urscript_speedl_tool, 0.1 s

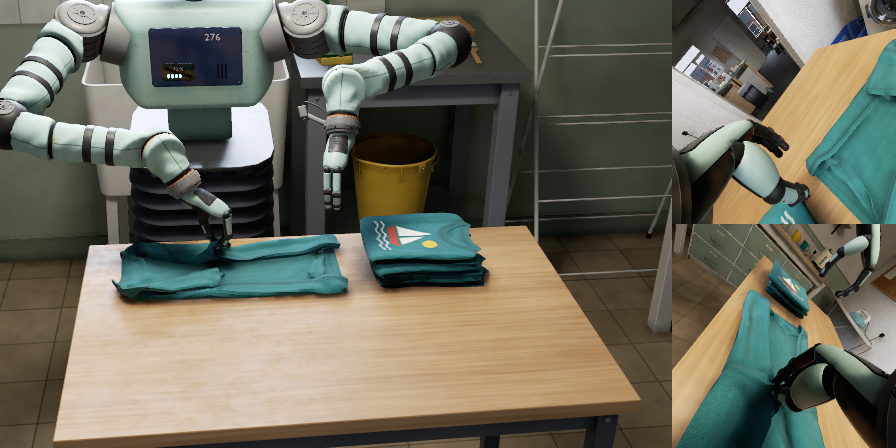R -212 888 1639, -1 100 0, 95 1 -30, 0, tips 13 36 103, 18 47 105, 3 45 104. L 9 779 1618, 0 100 1, 5 -1 100, 48, tips 12 -9 104, 18 -69 105, 3 -70 105. Base. Camera 941, 1 46 89, 100 -2 0

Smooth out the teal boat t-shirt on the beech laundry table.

speedl(in_tool([0.018, -0.047, -0.052, 0.04, 0.03, 0.43]), a=5) # right
rq_move(255) # right
set_thumb([0.000, 0.000, 0.000]) # right
set_index([0.000, 0.000, 0.000]) # right
set_middle([0.000, 0.000, 0.000]) # right
speedl(in_tool([0.000, 0.000, 0.000, 0.00, 0.00, 0.00]), a=5) # left
rq_move(102) # left
set_thumb([0.000, 0.000, 0.000]) # left
set_index([0.000, 0.000, 0.000]) # left
set_middle([0.000, 0.000, 0.000]) # left
set_base([0.000, 0.000, 0.00])
